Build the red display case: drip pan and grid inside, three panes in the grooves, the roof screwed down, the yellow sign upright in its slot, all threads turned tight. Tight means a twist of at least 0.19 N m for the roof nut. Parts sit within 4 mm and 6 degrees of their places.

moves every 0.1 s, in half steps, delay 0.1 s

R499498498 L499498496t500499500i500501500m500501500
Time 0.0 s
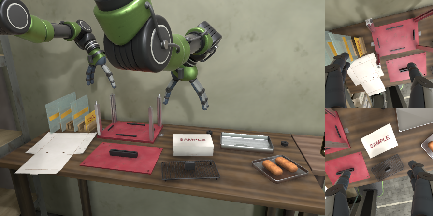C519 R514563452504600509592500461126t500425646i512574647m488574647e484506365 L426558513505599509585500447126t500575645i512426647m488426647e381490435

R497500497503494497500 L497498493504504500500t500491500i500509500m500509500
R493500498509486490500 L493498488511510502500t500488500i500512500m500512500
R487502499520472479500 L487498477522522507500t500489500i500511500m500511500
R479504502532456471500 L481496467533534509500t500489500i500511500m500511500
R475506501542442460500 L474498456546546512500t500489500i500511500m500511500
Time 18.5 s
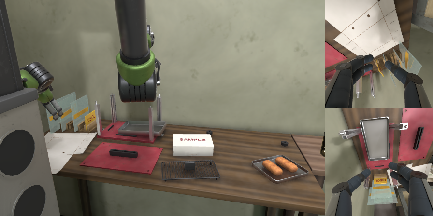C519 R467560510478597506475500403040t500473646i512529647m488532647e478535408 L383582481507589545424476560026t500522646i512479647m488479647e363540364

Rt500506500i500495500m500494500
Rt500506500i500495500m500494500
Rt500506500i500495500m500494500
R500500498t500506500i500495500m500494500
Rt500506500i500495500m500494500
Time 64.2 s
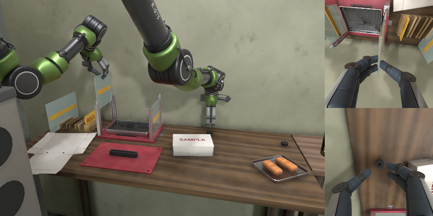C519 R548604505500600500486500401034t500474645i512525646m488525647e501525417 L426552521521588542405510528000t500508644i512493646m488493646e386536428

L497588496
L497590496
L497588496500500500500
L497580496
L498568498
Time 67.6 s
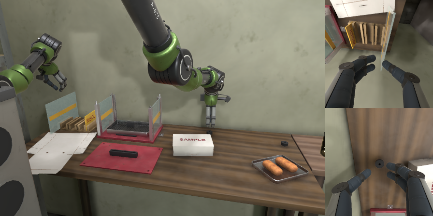C519 R548604505500600500486500401034t500474645i512525646m488525647e501525417 L369567528512591541403501525014t500516645i512485646m488485646e367542419

L489536518
L498522511
L500510502502500500500
hold
hold
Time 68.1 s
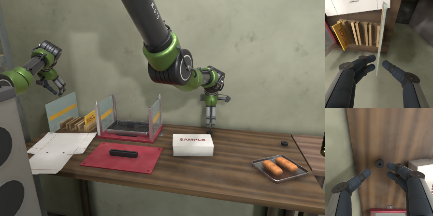C519 R548604505500600500486500401034t500474645i512525646m488525647e501525417 L367573532510591541403500524014t500516645i512485646m488485646e366541421

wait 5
L500498498
hold
hold
L501512504
L502524510
L505536515
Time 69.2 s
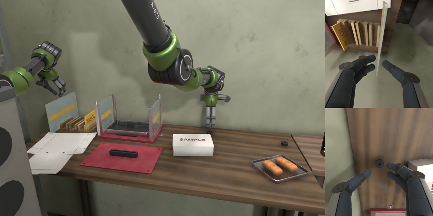C519 R548604505500600500486500401034t500474645i512525646m488525647e501525417 L367574532510591541403500524014t500516645i512485646m488485646e366541421

L505540517
L503540516
L502534514t500496500i500503500m500503500
L501522508t500495500i500504500m500504500
L501510504500500500500t500495500m500504500
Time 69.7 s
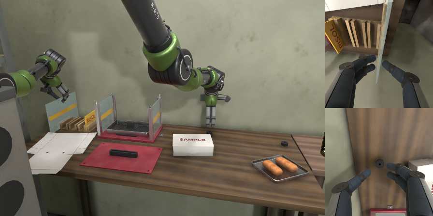C519 R548604505500600500486500401034t500474645i512525646m488525647e501525417 L368582536510591541403500524012t500515645i512486646m488486646e367541423

Lt500495500i500504500m500504500
L498500500t500495500i500504500m500504500
Lt500495500i500504500m500504500
L500500498t500498500i500504500m500505500
Lt500494497i500504498m500504498
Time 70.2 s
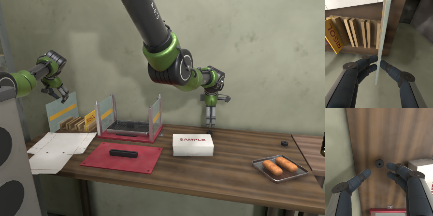C519 R548604505500600500486500401034t500474645i512525646m488525647e501525417 L368583536510591541403500524001t500509646i512490647m488490647e367540424

Lt500482489i500513493m500514493
Lt500471481i500522488m500522488
L498498498t500469479i500524486m500524486
L498486498t500471480i500524487
L498468498
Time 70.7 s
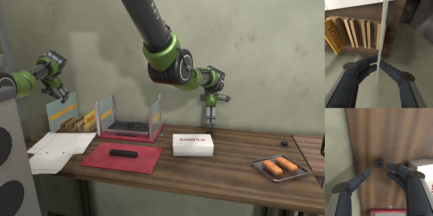C519 R548604505500600500486500401034t500474645i512525646m488525647e501525417 L368583536510591541403500524000t500506644i512492646m488492646e367540424

L500440498
L500414498500502500500t500472481
L508392499500512500500
L518382497500524500500
L528376497500536500500
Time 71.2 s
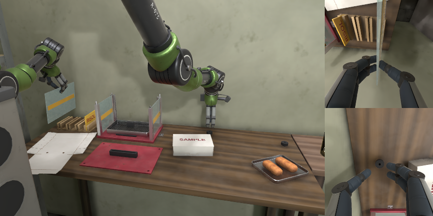C519 R548604505500600500486500401034t500474645i512525646m488525647e501525417 L369567536512591540404500528000t500506644i512492646m488492646e367540426

L534376496500542500500
L536378496502544500500
L538382495502546500500
L544394494502546498500
L552408495500546498500
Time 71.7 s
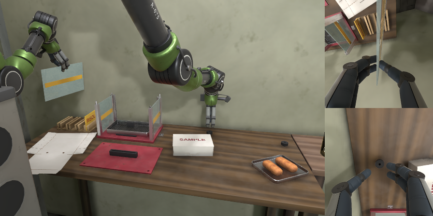C519 R548604505500600500486500401034t500474645i512525646m488525647e501525417 L377541536524591535418500557000t500506644i512492646m488492646e368537432

L564430495500546498500
L574446493500546500500
L586466493502546500500
L592480492502546498500
L602498492500546498500
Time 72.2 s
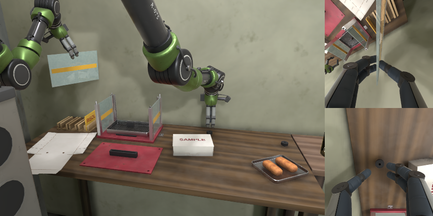C519 R548604505500600500486500401034t500474645i512525646m488525647e501525417 L393528535535590525442500582000t500506644i512492646m488492646e371533440

L606508491500546498500
L612514490500546498500
L612516490502544498500
L614518490502544498500
L614518490502544498500
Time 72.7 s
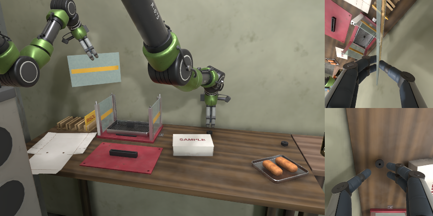C519 R548604505500600500486500401034t500474645i512525646m488525647e501525417 L420531533542590510477500597000t500506644i512492646m488492646e378531443

L614518490500546498500
L612518490500546498500
L612516490502546498500t500473482i500525486m500525486
L610518491502544498500
L602520492502540498500
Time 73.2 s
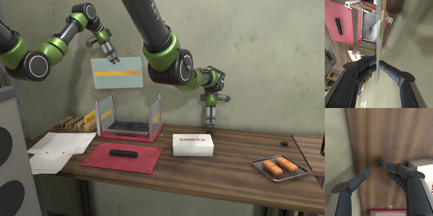C519 R548604505500600500486500401034t500474645i512525646m488525647e501525417 L446536531544590495512500599000t500506644i512492646m488492646e387526447

L588524493500536498500
L560528493500524498500
L530530497502514498500
L508522497
hold
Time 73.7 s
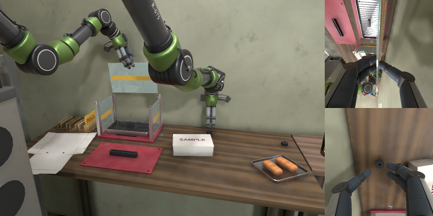C519 R548604505500600500486500401034t500474645i512525646m488525647e501525417 L459541530543590487529500596000t500506644i512492646m488492646e391523449

hold
L498498498
hold
hold
L498500500
L500504502
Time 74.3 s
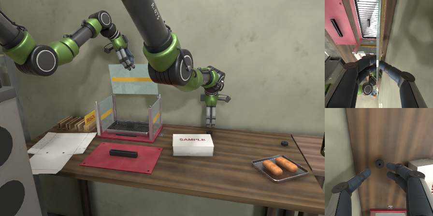C519 R548604505500600500486500401034t500474645i512525646m488525647e501525417 L459542530543589487530500596000t500506644i512492646m488492646e391523448

L500506502
L500508502
L498508500
L496508501
L496508501500498500500
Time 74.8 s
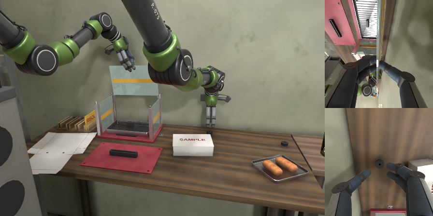C519 R548604505500600500486500401034t500474645i512525646m488525647e501525417 L459544530543589487530500595000t500506644i512492646m488492646e391523448

L496508499500498502500t500473483m500525485
L498508498
L502508498501500504500
L502508498501500504500
L504506497501500504500
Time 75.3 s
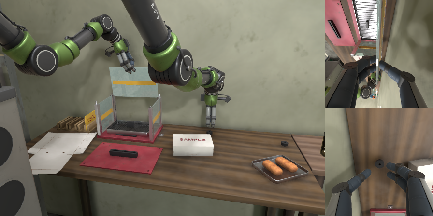C519 R548604505500600500486500401034t500474645i512525646m488525647e501525417 L459547531541590487529500596000t500506644i512492646m488492646e392523448

L500504498
hold
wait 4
L495496497
hold
hold
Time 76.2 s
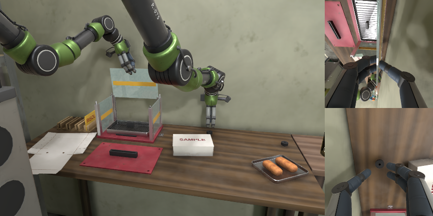C519 R548604505500600500486500401034t500474645i512525646m488525647e501525417 L460548531540591488529500596000t500506644i512492646m488492646e392523448

hold
L498512498
L498528500502500500500
L498552502t500474484i500525485
L501568504504500499500
L499586504504500499500
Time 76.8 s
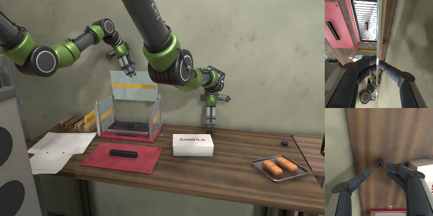C519 R548604505500600500486500401034t500474645i512525646m488525647e501525417 L460552531540591488529499596000t500506644i512492645m488492646e391524447

L498600502
L498606500502500502500
L500598500504500501500
L500582500
L498568500506500499500
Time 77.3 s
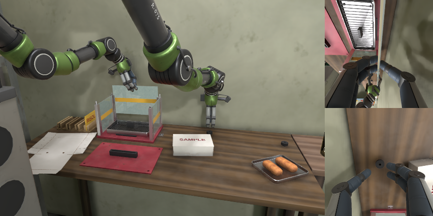C519 R548604505500600500486500401034t500474645i512525646m488525647e501525417 L460571533540591490529497596000t500507644i512492645m488493645e390526445

L498548500
L498532500
L498516500
hold
hold
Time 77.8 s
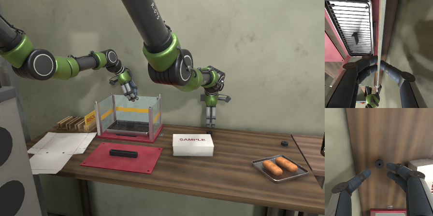C519 R548604505500600500486500401034t500474645i512525646m488525647e501525417 L460583533541591492529495596000t500507644i512492645m488493645e390526445

L498498498
hold
Lt500479488i500519490m500518490
Lt500492496i500507497m500506497
L498496498t500501500i500499500m500499500
Lt500502500i500498500m500498500
L496494499t500503500i500497500m500497500
L491484497
L483470497t500503500i500497500m500497500
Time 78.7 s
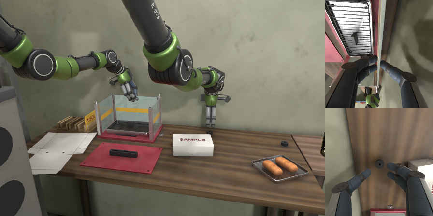C519 R548604505500600500486500401034t500474645i512525646m488525647e501525417 L460582533541591493529495596003t500510645i512489646m488490645e390526445

L472446493t500513501i500488501m500488501
L463428484t500513501i500489501m500488501
L465426451498500502500m500490501
L473438417495500505500t500505500i500496500
L482458387493498507500i500498500m500497500
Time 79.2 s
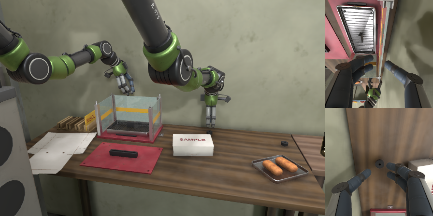C519 R548604505500600500486500401034t500474645i512525646m488525647e501525417 L455571531540591493529495596027t500523645i512478646m488479646e387529441

L488472374493498507500
L489490370495498507500
L491506368495498507500
L489524370497498507500
L490536374497498507500
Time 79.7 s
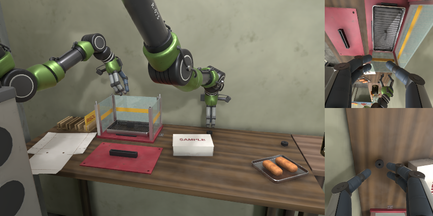C519 R548604505500600500486500401034t500474645i512525646m488525647e501525417 L452566505536593490527499596031t500525645i512477646m488476646e381539423

L489550378499498506500
L490560384499498506500
L490570388501496504500
L491576394501496504500
L490582398
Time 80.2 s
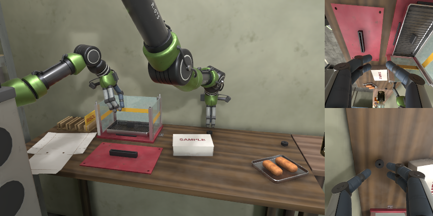C519 R548604505500600500486500401034t500474645i512525646m488525647e501525417 L450577478532594491525501597031t500525645i512477646m488476646e371544404

L492586406502498502500
L499590423
L506586444
L511572468500500500500
L511552484
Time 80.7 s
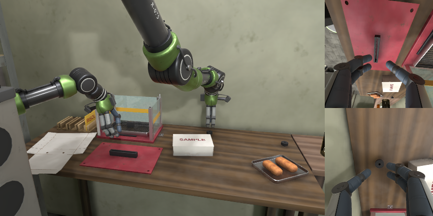C519 R548604505500600500486500401034t500474645i512525646m488525647e501525417 L450598459530595493523500597031t500525645i512477646m488476646e360545393

L507528493
hold
L498502498
hold
hold
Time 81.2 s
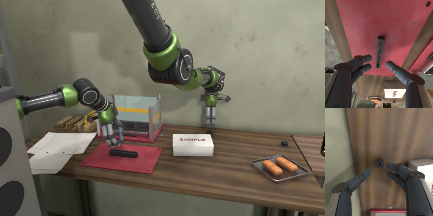C519 R548604505500600500486500401034t500474645i512525646m488525647e501525417 L451603457530595493523500597031t500525645i512477646m488476646e360545393

hold
hold
L500498500
L500500500
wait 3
L502510498
L506524497
L511536496
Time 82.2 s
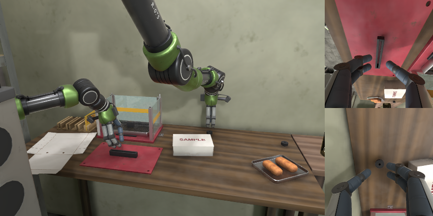C519 R548604505500600500486500401034t500474645i512525646m488525647e501525417 L452604458530595493523500597031t500525645i512477646m488476646e361545394

L513540496502500500500
L511540496
L509534496t500496500i500504500m500503500
L506522497t500495500m500504500
L502512498i500505500
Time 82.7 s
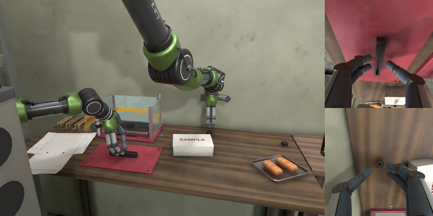C519 R548604505500600500486500401034t500474645i512525646m488525647e501525417 L454613457530595493523500597028t500523645i512478646m488477646e363545395

L500504498t500495500i500505500m500504500
L500502498t500495500i500505500m500504500
Li500505500m500504500
Lt500495500i500505500m500504500
Lt500500501i500499500m500504500
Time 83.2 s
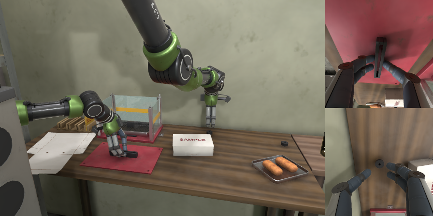C519 R548604505500600500486500401034t500474645i512525646m488525647e501525417 L455614457530595493523500597017t500517645i512484646m488482646e363545395

Lt500501500i500499500m500504500
Lt500494498i500505499m500503499
L498498498t500480491i500515495m500513495
L498486498t500469483i500524490m500521490
L498468498t500467480i500526487m500524488
L500436500i500527487m500525488
L500410498t500470482
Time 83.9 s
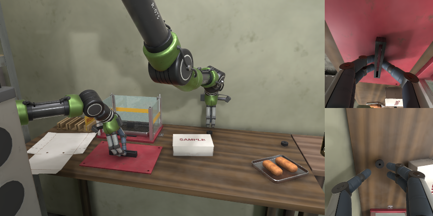C519 R548604505500600500486500401034t500474645i512525646m488525647e501525417 L455612457530595493523500597011t500513644i512485646m488485646e363545395

L500384498500500500500m500526487
L498370498
L498362500
L498362502498500500500
L499364508
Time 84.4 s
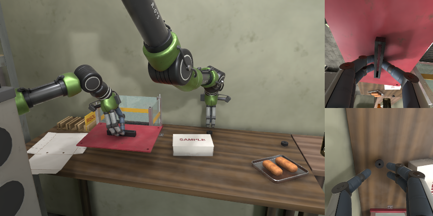C519 R548604505500600500486500401034t500474645i512525646m488525647e501525417 L455588457530595493523500597011t500513644i512485646m488485646e363545395

L500368522
L501384551498502500500
L500406579
L498442606498502500500
L497472622
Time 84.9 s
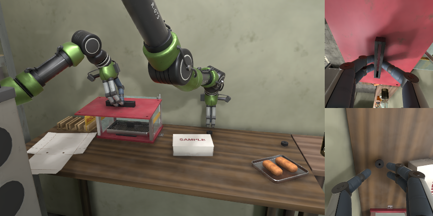C519 R548604505500600500486500401034t500474645i512525646m488525647e501525417 L455562465530595492524501597011t500513644i512485646m488485646e372544403

L497496631498500500500
L497506633
L499512630500500500500
L498514628500502500500
L499514620
